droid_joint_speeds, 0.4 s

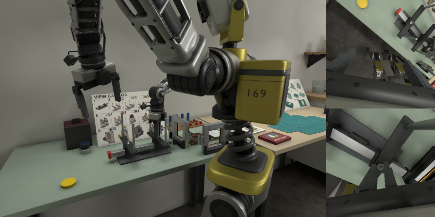R joints 93 24 -117 105 -94 65 62, 392 -77 95, 0 0 -100, 31 -95 0, 15. L joints 5 130 -1 130 -46 56 27, 322 276 321, 13 -23 -97, -1 -97 23, 110. Torso joints 468. Base. Camera -161 613 450, 58 -78 -24, -80 -60 -1

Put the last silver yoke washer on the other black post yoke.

[-0.03, -0.01, -0.01, -0.02, -0.03, -0.02, 0.00, 0.89, 0.00, 0.00, 0.00, 0.00, 0.00, 0.00, 0.00, 0.00, 0.000, 0.000, 0.000, 0.000]
